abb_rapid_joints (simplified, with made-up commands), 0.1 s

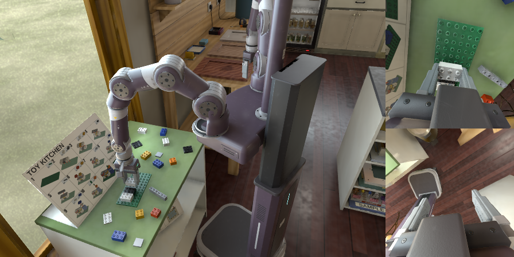R joints 46 11 20 123 0 26 -46, 262 -398 305, 0 0 -100, 0 -100 0, 94. L joints 34 52 41 79 1 8 -95, 359 387 52, 0 0 -100, -87 -49 0, 46. Torso joints 819. Base. Camera -429 780 945, 56 -57 -60, -74 -67 -5
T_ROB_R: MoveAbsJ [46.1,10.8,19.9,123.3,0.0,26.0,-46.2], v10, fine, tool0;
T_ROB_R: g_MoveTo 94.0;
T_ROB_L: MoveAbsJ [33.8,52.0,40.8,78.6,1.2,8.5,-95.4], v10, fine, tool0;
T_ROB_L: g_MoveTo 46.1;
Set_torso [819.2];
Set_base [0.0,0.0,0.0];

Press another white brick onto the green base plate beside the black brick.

T_ROB_R: MoveAbsJ [46.1,10.9,19.9,123.3,0.0,26.0,-46.1], v10, fine, tool0;
T_ROB_L: MoveAbsJ [33.6,53.1,40.4,77.7,0.1,8.8,-93.8], v50, fine, tool0;
T_ROB_L: g_MoveTo 36.2;
Set_base [0.0,-0.1,0.0];
